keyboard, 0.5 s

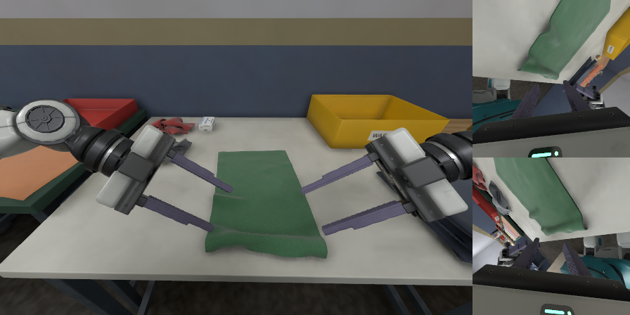R 147 257 204, -81 58 -1, 40 55 -73, 63. L -37 258 210, 81 58 -6, 44 -55 71, 63. Base. Head 0 36. Camera 368, 0 58 81, 100 0 0

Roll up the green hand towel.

R> a20 f21 s2 k16 e9 j6 L> d20 f21 s3 k16 q9 l5
